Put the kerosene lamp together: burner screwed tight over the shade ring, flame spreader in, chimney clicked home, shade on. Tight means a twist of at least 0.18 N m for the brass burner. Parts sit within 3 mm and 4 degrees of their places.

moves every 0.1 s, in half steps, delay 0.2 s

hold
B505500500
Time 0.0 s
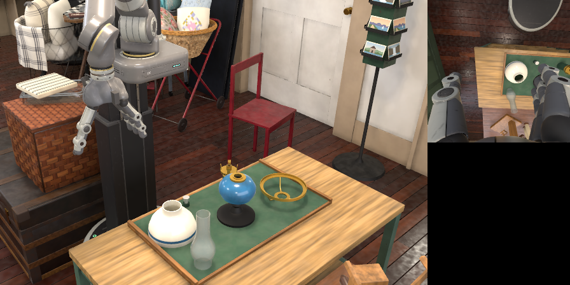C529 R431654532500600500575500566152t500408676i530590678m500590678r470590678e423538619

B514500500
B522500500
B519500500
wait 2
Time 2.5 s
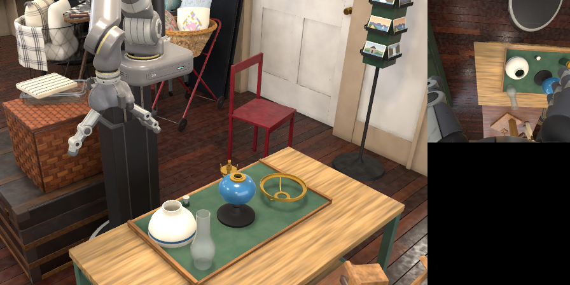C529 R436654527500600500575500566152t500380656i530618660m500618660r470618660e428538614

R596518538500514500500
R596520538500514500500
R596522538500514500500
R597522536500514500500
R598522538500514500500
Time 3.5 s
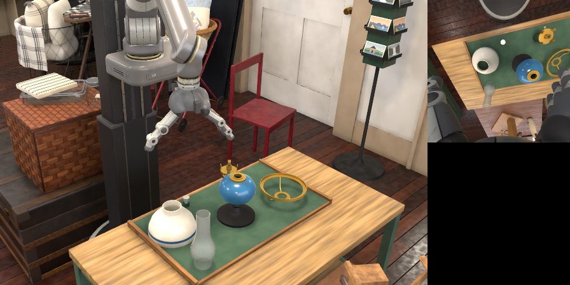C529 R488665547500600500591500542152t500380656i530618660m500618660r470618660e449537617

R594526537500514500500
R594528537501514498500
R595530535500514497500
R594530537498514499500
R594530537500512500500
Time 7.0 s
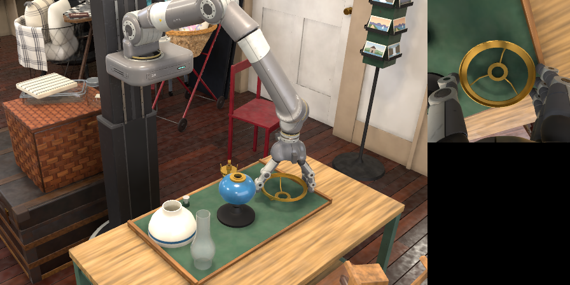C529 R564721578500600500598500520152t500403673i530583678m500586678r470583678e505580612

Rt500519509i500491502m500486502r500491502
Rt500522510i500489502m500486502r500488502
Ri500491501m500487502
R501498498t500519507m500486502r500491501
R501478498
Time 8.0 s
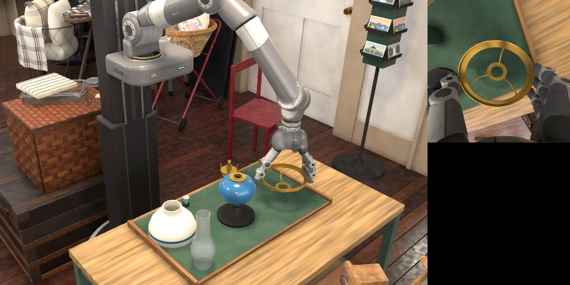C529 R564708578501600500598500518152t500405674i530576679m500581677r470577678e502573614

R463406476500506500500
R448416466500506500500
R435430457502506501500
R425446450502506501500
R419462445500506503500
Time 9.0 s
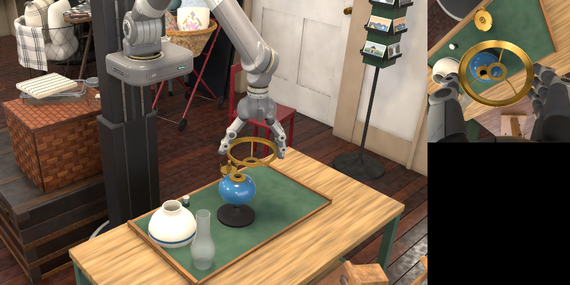C529 R531675556500600500600500507152t500404674i530576679m500581677r470576678e477548615

R481520489499502502500
R495516497499502502500
R500508500
hold
hold
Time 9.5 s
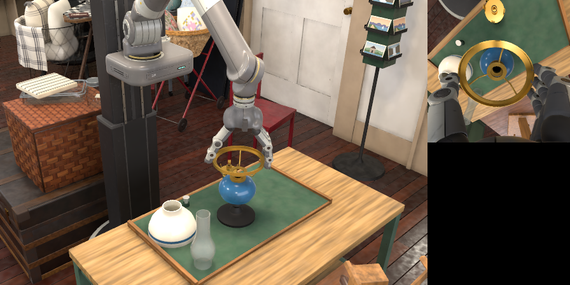C529 R523680551500600500600500504152t500404674i530576679m500581677r470576678e473550611

Rt500516506m500485503
R500500500
R500504500
R499510502
R499512502
R499512502
R500512500
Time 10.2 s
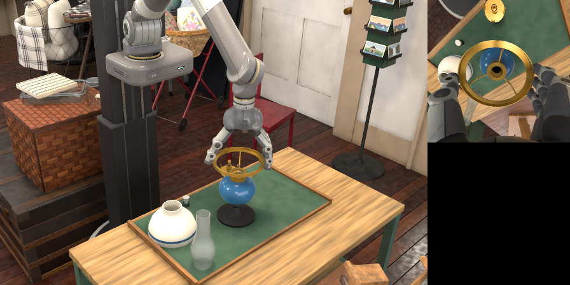C529 R523681551500600500600500504152t500404674i530575679m500581678r470576678e473550610

R500510500
Rt500515506m500485503
R500500500
hold
hold
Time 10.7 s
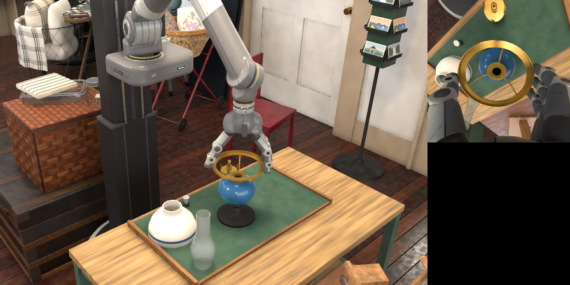C529 R523684551500600500600500504152t500404674i530575679m500580678r470576678e474551609

Rt500507504i500496501m500493502r500496501
R500498500t500501500i500501500m500501500r500501500
Rt500499500i500502500m500502500r500502500
R500498500t500498499i500503500m500503500r500503500
Rt500497498i500504500m500503500r500504500
R500496500t500494496i500512500m500510499r500512500
R499488502t500487490i500522493m500518493r500522493
R499476502t500492494i500519493m500515494
R500466500t500497498
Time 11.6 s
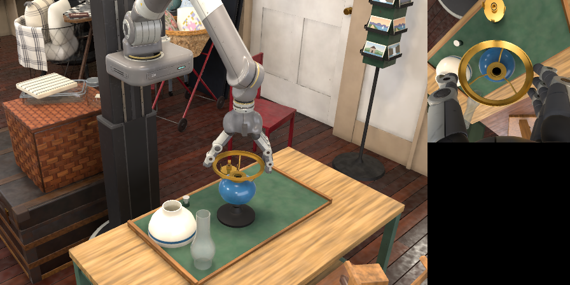C529 R523683551500600500600500504152t500400672i530582679m500587677r470583678e474551609

R500462500t500503502
R500468500i500502499
R500480500t500503502
hold
hold
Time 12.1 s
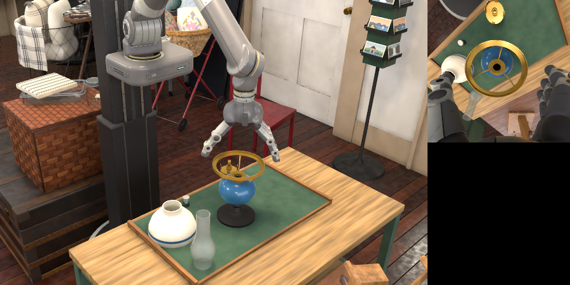C529 R523675551500600500600500504152t500395668i530601672m500601672r470601672e472547613

R500500500
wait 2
Rt500502501i500504498m500499501r500504498
Rt500505503i500512494m500495503r500509495
Rt500509505i500514492m500491505r500517490
Rt500510506i500516490m500491506r500519488
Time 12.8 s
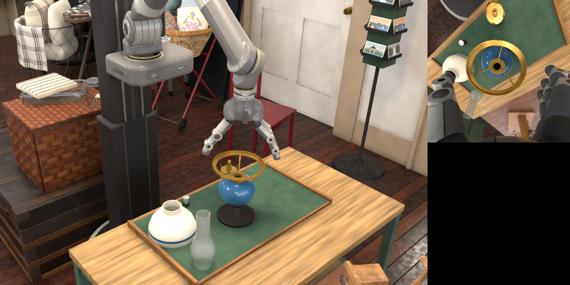C529 R523674551500600500600500504152t500396669i530602671m500601672r470602671e472547613

Rm500493504
Ri500508494r500508494
Ri500505496
Rr500501499
R498500506t500505500i500502498m500495500
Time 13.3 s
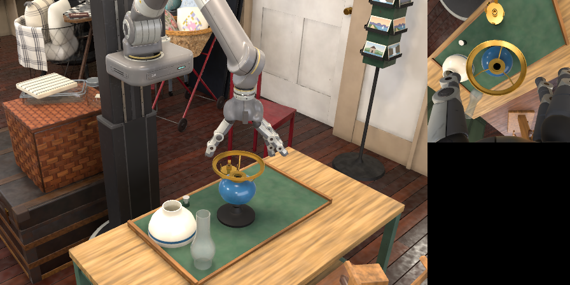C529 R523674551500600500600500504152t500406675i530621660m500591678r470624658e472547613

R495498531t500512500m500488500
R489496561500502500500t500512500m500488500
R486498583t500511500m500489500
R484504592500502500500t500508500m500489500
R485514594t500507500m500489500
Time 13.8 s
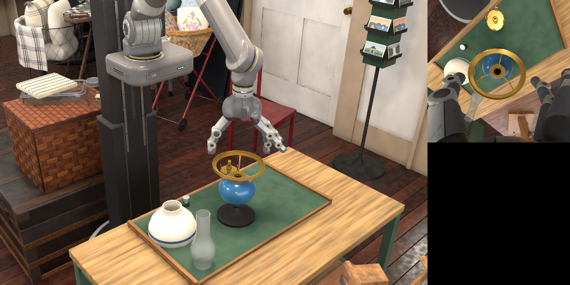C529 R522673558500600500600500503139t500417676i530624657m500580678r470625657e471543617

R485526590502502501500t500506500m500489500
R487544581502504501500t500506500m500496500
R488560570t500507499m500496500
R491574547500502500500t500508499
R495580524500504500500t500499500i500499501m500493500r500498501
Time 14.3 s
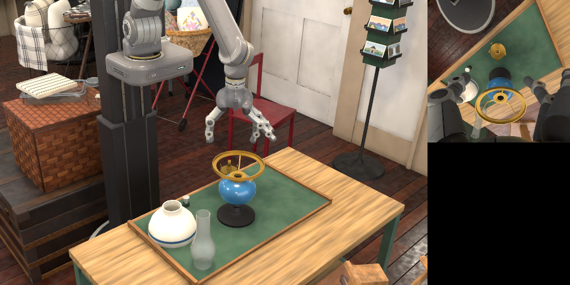C529 R518679582500600500600500501114t500427677i530625657m500565678r470625657e470536627

R499566509t500499500i500501500m500499500r500499500
R500546503501502498500t500502500r500501500
R499528502t500507500i500498502m500492500r500499501
R499516502t500504500i500499501m500501500r500501500
R500508500t500505500i500499500m500494500r500499501
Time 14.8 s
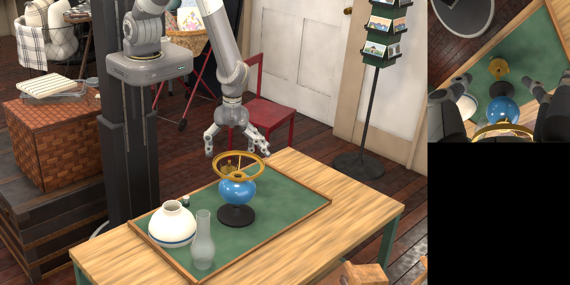C529 R517697589500600500600500498107t500431676i530626656m500562678r470624657e478543621

Rt500500499i500501498m500505500r500501499
hold
Rt500499500r500501499
R500504500t500504500m500496499
R500526500500502500500t500513500i500501500m500489499
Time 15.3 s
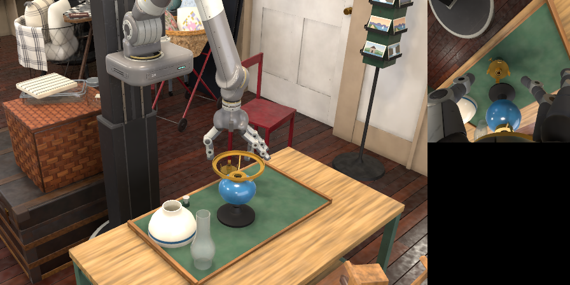C529 R517700589500600500600500498101t500436676i530623657m500561678r470624657e478545620

R502546501500504500500t500513500m500488500
R502548501500504500500m500487500
R500536500500504500500t500505500m500488500
R499522502t500504500m500488500
R499514502t500509500m500488500
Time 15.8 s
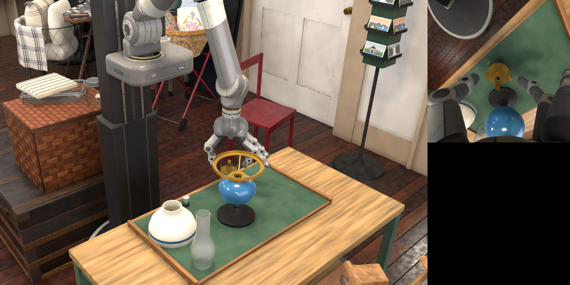C529 R517708589500600500600500496080t500447676i530625656m500550678r470625657e483550617

R500508500t500512500m500488500
Rt500512500m500495500
Rt500512500m500502500
Rt500503500i500499501m500493499
Rt500512497i500495504m500475493r500495505
